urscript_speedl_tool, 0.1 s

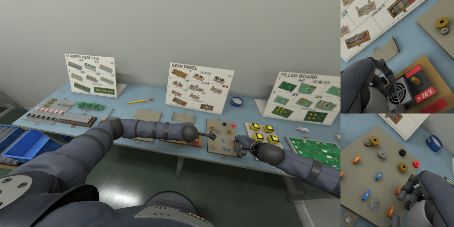R 358 591 259, 0 100 0, 15 0 99, 14, tips 17 27 106, 17 67 108, 6 43 74, -10 40 66, -21 39 60. L 110 598 343, 0 100 0, -17 0 -99, 23, tips 16 -21 107, 18 -72 108, 6 -45 63, -10 -43 56, -22 -41 51. Base. Camera 1427, 0 76 66, 100 0 0

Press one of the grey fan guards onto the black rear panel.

speedl(in_tool([0.000, 0.000, 0.000, 0.00, 0.00, 0.00]), a=5) # right
rq_move(219) # right
set_thumb([0.000, 0.000, 0.000]) # right
set_index([0.000, 0.000, 0.000]) # right
set_middle([0.000, 0.000, 0.000]) # right
set_ring([0.000, 0.000, 0.000]) # right
set_little([0.000, 0.000, 0.000]) # right
speedl(in_tool([0.000, 0.000, 0.000, 0.00, 0.00, 0.00]), a=5) # left
rq_move(234) # left
set_thumb([0.000, 0.000, 0.000]) # left
set_index([0.000, 0.000, 0.000]) # left
set_middle([0.000, 0.000, 0.000]) # left
set_ring([0.000, 0.000, 0.000]) # left
set_little([0.000, 0.000, 0.000]) # left
set_base([0.000, 0.000, 0.00])
